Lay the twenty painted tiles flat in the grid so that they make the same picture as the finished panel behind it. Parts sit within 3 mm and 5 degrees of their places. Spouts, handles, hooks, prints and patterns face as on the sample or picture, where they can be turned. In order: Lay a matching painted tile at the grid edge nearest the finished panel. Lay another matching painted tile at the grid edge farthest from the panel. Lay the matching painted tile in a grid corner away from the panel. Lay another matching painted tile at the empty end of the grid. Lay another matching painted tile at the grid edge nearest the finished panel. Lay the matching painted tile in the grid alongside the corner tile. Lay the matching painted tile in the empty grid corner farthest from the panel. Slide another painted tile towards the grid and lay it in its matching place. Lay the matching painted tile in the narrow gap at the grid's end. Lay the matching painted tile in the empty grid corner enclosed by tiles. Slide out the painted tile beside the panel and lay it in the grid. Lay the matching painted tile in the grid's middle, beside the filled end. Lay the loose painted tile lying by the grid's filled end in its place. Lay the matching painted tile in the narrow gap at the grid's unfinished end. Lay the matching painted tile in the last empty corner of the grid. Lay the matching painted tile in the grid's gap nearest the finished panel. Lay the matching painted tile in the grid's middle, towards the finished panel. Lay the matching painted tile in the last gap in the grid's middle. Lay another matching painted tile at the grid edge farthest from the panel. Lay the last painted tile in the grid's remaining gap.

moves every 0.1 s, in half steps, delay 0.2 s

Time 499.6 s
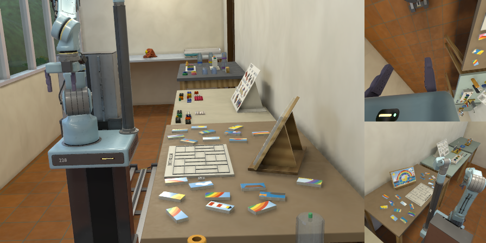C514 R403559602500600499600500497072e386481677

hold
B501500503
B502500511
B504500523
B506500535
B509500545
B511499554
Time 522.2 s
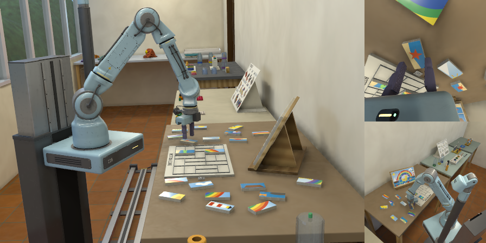C514 R504626680500600500559500581041e464505679

R498518499
R499522497
R501520498
R500512500
R500508500500500500486
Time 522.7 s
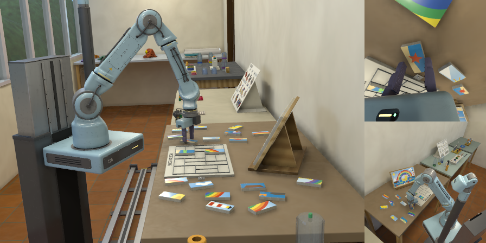C514 R504630680500600500559500581041e466506679

hold
hold
hold
hold
hold
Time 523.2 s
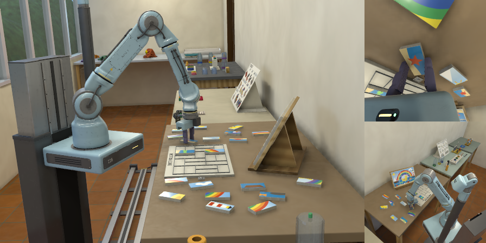C514 R504631680500600500559500581034e467508679

R499498502500500500490
R499488502
R500474500
R500462496500504500500
R499454487500510500500
R493458466500528500500
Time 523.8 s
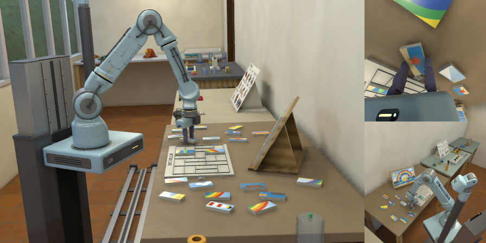C514 R504629680500600500559500581034e465506679

R489468442500550500500
R483484416500572500500
R477498400500584500500
R475508401500582500500
R476514412498572499500
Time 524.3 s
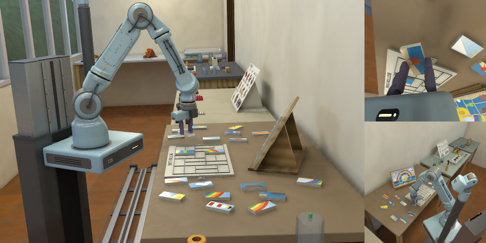C514 R502619668500600500584500554034e458500675

R484518438498550499500
R492518465500530500500
R496514485
R499510497
R500504500500500500500
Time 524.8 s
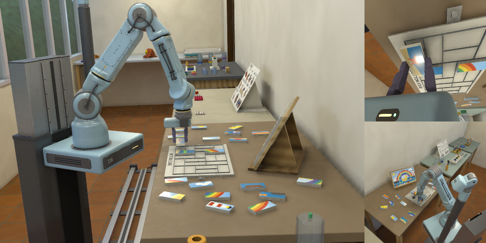C514 R497623648501600500600499500034e462501667

hold
R500500500
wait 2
R500506500
R500514500
R500516500
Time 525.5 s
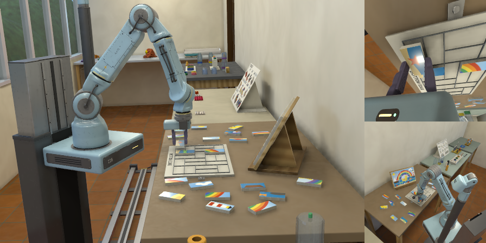C514 R497625647501600500600499499034e463502667

R500514500
R500510500
R500508500
R500504500
R500502500
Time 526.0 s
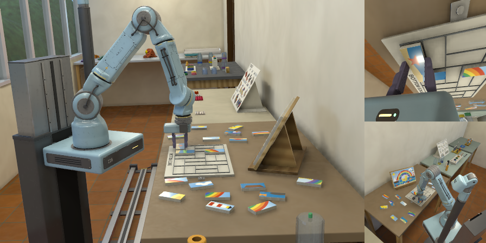C514 R497628647501600500600499499034e465504665

hold
hold
R500500500500502500510
R500500500500502500507
hold
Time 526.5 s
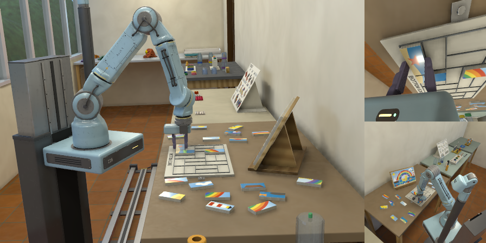C514 R497629647501600500600499499034e466504665

hold
R500498500
R502486501
R504472500
R505462494498502499500
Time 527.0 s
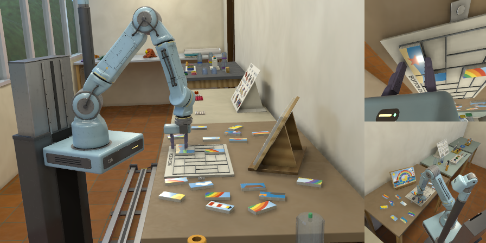C514 R497628647500600500600500498041e466504665

R510460483499506497500
R522472457499518493500
R535488428498532490500
R550496400499544487500
R558498381499550482500
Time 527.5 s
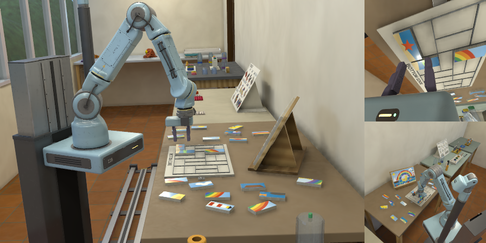C514 R501620641504600498599496488041e461500666

R560498373500554480500
R560498373503554479500
R558498373505554478500
R558498373505554478500
R560500373505552478500
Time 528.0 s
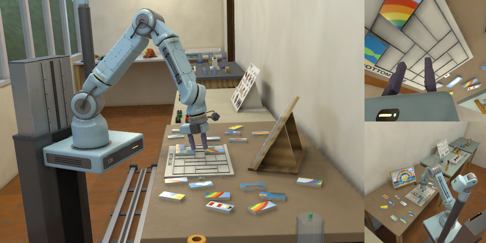C514 R517619608519598494580481443041e468507651

R559500375508552477500
R557500374512552475500
R556500376513552475500
R556502376515552476500
R557504379516550474500
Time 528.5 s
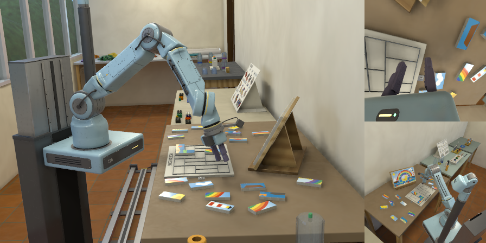C514 R533619574535593489538476411041e476520633

R556504381517548473500
R554506386518544475500
R549510397517540477500
R544514408516536479500
R534518434512526483500
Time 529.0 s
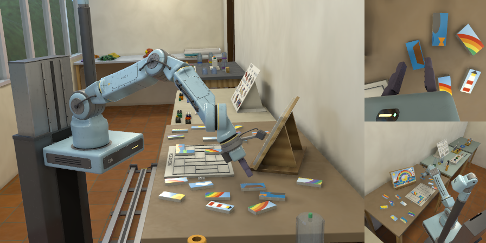C514 R548620542549586486491489401041e481543614

R523520460508516488500
R512514483
R504510495501502498500
R501506498
hold
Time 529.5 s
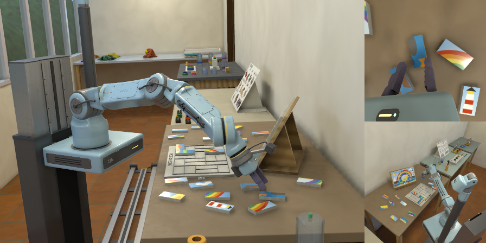C514 R554624529555582484473499404041e480562602

hold
hold
R500510500
R501522498500498500500
R501526498
R498520499
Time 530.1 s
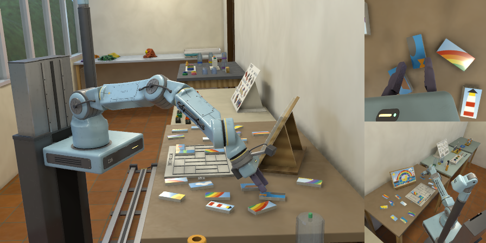C514 R554626529555582484473499404041e480563601

R500512500
R500508500500500500486
R500504500
hold
hold
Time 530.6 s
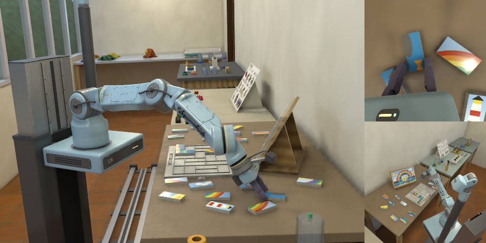C514 R554630529555582484474499404041e479566600

hold
hold
R500498500500500500490
R500490500
R500478500
R499464502
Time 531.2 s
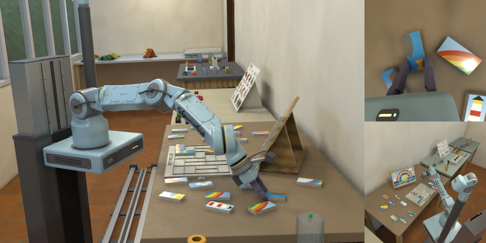C514 R554630529555582484474499404034e479566600

R497456503
R490460508
R483472514
R477484521
R473494525
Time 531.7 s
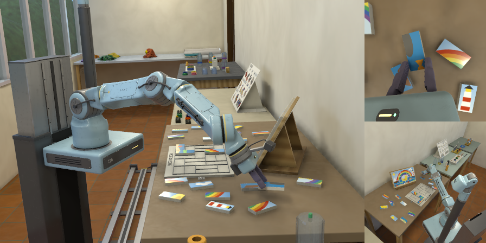C514 R553621530555582484474499404034e479559602

R469500530
R467500529
R469500530500496500500
R471500531500490500500e492464514
R473500530500472500500e481474494
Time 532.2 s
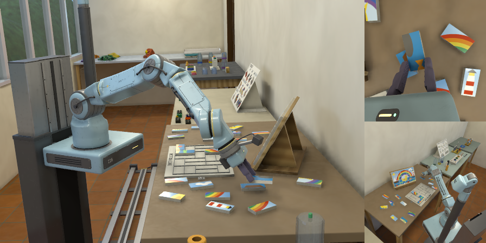C514 R546619536555582484474499404034e478545608

R479500528502452501500
R481500527502430501500
R484500530502414501500
R484500535503406499500
R482500536503402499500
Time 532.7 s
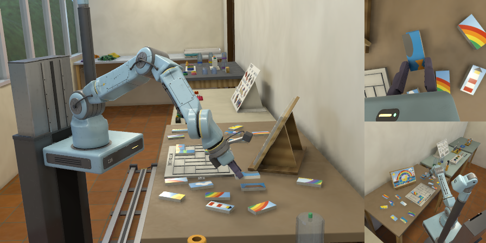C514 R539619544557582504509499400034e472540604

R483500538500404500500
R481500537500408500500
R481500537502414501500
R482502536502420501500
R482502536500426500500
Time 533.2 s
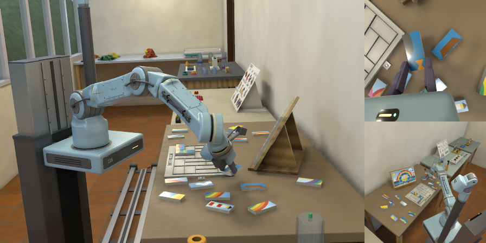C514 R534619555533582547583499444034e469555592

R481500531500434500500
R482500529500440500500
R483502527501444503500e519560515
R478500534499434502500e526522525
R476502539500422500500e533460544
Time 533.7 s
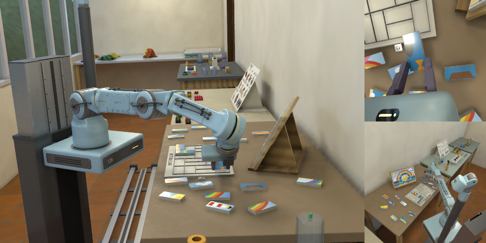C514 R529619562500582557600499501034e473573592

R469500543500416500500
R467496540499416502500
R465502539499416502500
R466500537499414502500
R465498539498410499500
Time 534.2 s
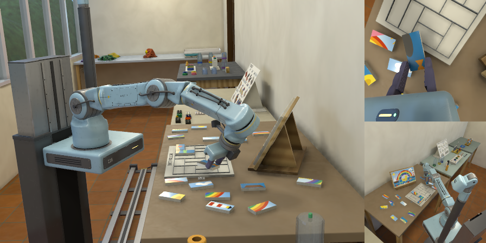C514 R522619573460582541571499570034e481562603

R464498536498408499500
R462498535498408499500
R463498534498406499500
R463498534500402500500
R464500530500404500500
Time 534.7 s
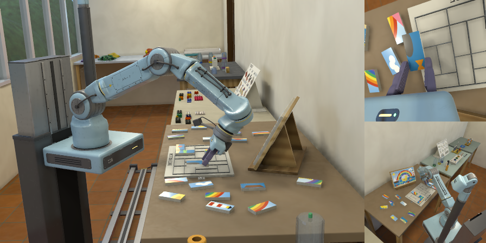C514 R512619583442582498496500600034e482537622

R465500528500404500500
R466500526501404498500
R470500524501406498500
R476506520498414499500
R480512520500428500500
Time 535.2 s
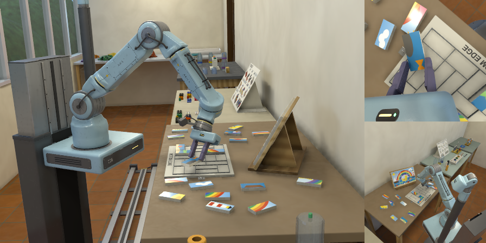C514 R502619590467582453418500557034e472515637

R488510512503458499500
hold
R500500500
hold
R500500500500500500500
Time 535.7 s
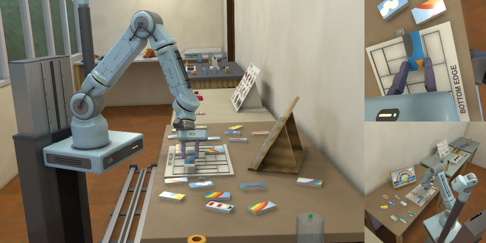C514 R498621594495582443400500509034e467508644

R499506502500492500500
R497512503500486500500
R497512503500488500500
R500508500
hold
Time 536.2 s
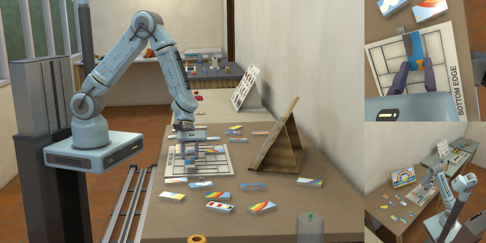C514 R497622594497582443400500505034e468508645

hold
R500500500
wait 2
R498508499498502499500
R497514501498504499500
R499516502
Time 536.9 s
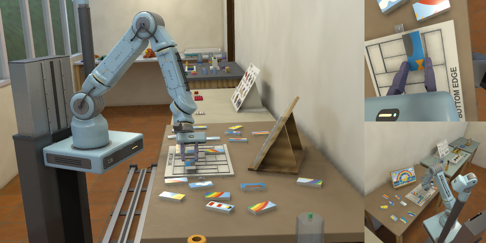C514 R497624595499582443400500502034e468509645

R500514500
R500510500
R500508500
hold
R502502501
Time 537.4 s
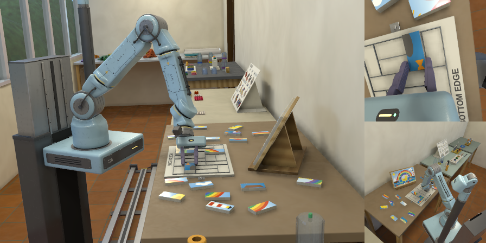C514 R497627594499582442400501503034e471511645

hold
hold
R500502500
hold
hold
R500500500
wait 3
R500500500500500500510
R500500500500500500507
hold
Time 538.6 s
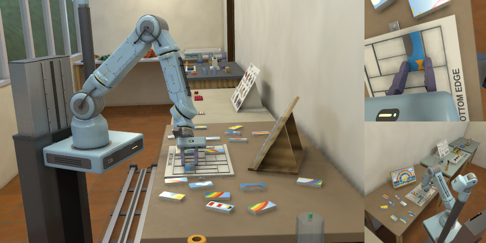C514 R497628595499582442400501503034e472512645

hold
hold
R500490500
R497480501
R497470497501504498500
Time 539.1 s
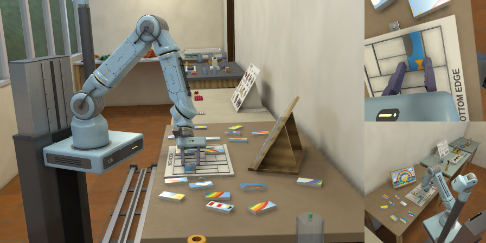C514 R497628595499582442400501503041e472512645

R503464488504508495500
R512474468510524487500
R520492446516540474500
R529504427521554468500
R534502415525566465500
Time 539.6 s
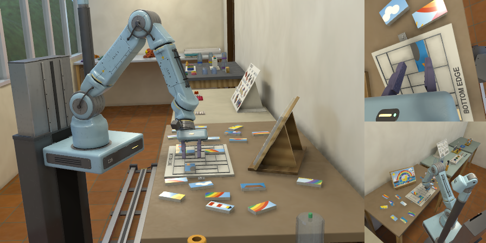C514 R499620590498585447402508517041e465507641

R540502406529576465500
R545502402530580468500
R545500402530580472500
R542500407529576480500
R540500413527570484500
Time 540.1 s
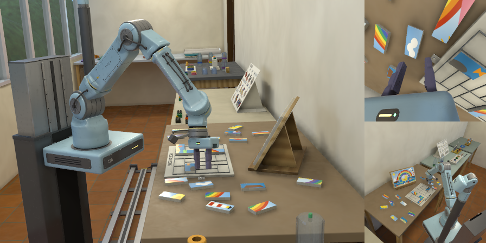C514 R509621565498596472440522577041e460515614

R536506426521560488500
R531508431519556493500
R526512444515544496500
R518518460511530496500
R510518478505516498500
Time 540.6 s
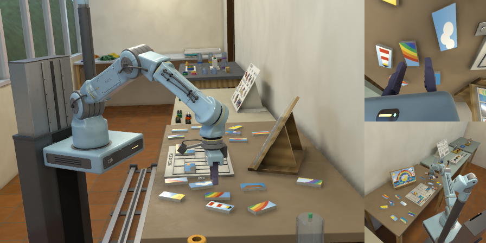C514 R519622544499600495497505600041e462536596

R504514491502506501500
R501506498
hold
hold
hold
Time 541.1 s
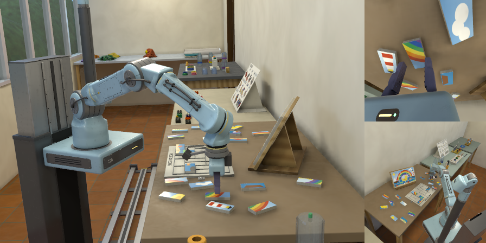C514 R521626540500600499508501600041e464546592

R500512500
R499522502
R499526502
R500520500
R500514500
R500506500500500500486
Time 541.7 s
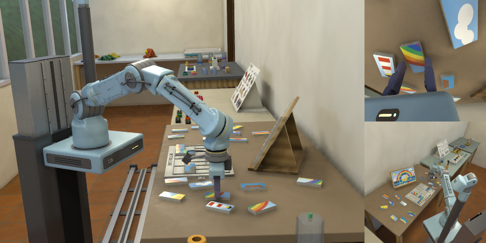C514 R521629540500600499508501600041e465548591

R500502500
hold
hold
hold
hold
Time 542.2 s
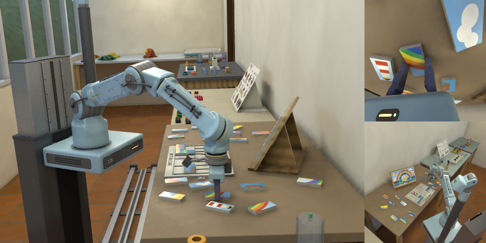C514 R521631540500600499508501600034e465549591

R500498500500500500490
R500488500
R500474500
R500460504
R502452514
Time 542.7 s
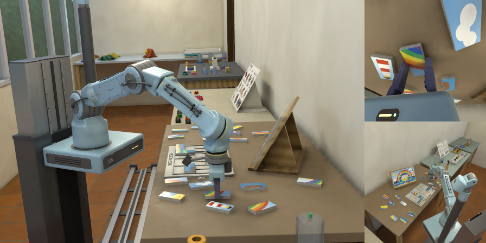C514 R521630540500600499508501600034e465548591

R503458541
R505468571500498500500
R509482601500496500500
R510494619
R509500629502496501500
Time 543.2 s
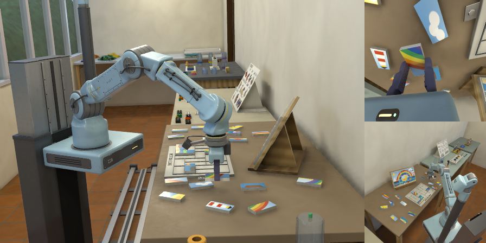C514 R522620552500600499507501600034e463537597

R509500634
R509500634500496500500e506454560
R511502630500496500500
R509508616500496500500
R508514603
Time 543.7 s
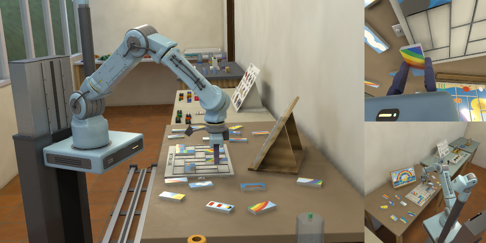C514 R524620587500600499504501600034e464521613

R504516568
R502518538502498501500
R502516514
R501510503
R500504500
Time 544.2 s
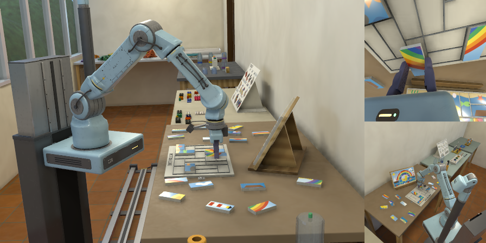C514 R525624607500600500502500600034e468517624

hold
hold
hold
R501506498
R501514498
R500516500
